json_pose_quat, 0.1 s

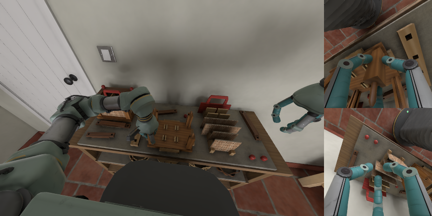R 375 -376 266, 0 0 -100, 0 100 0, 26, tips 0 -21 146, 18 10 146, -18 10 146. L 364 100 92, 0 -7 -100, 0 100 -7, 24, tips 0 18 145, 19 -11 146, -18 -10 146. Base. Camera 105 9 568, 69 9 -72, 13 -99 0
{"right": {"position": [0.375, -0.376, 0.266], "rotation": [0.001, -0.001, -1.000, -0.001], "gripper": 0.026, "thumb": [0.000, -0.021, 0.146], "index": [0.018, 0.010, 0.146], "middle": [-0.018, 0.010, 0.146]}, "left": {"position": [0.364, 0.100, 0.092], "rotation": [0.003, 0.002, 0.999, -0.033], "gripper": 0.024, "thumb": [0.000, 0.018, 0.145], "index": [0.019, -0.011, 0.146], "middle": [-0.018, -0.010, 0.146]}, "base": [0.000, 0.000, 0.000]}

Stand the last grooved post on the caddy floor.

{"right": {"rotation": [0.002, -0.001, -1.000, -0.001], "index": [0.018, 0.011, 0.146], "middle": [-0.018, 0.011, 0.146]}, "left": {"position": [0.364, 0.100, 0.091], "gripper": 0.023, "thumb": [0.000, 0.019, 0.145], "index": [0.020, -0.012, 0.146], "middle": [-0.019, -0.011, 0.146]}}
